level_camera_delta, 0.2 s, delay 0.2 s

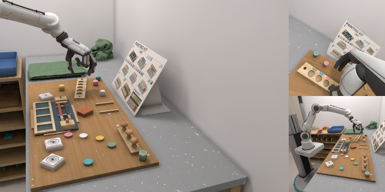R -324 496 1446, 0 100 0, 99 0 15, 68, tips 21 22 176, 34 111 178, 9 111 178, -14 57 94, -31 56 85. Base. Camera 1416, 2 40 92, 100 -4 0

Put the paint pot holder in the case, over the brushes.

R498510499500500500501t500501500i500500500m500499500r500500500l500500500 B500500500
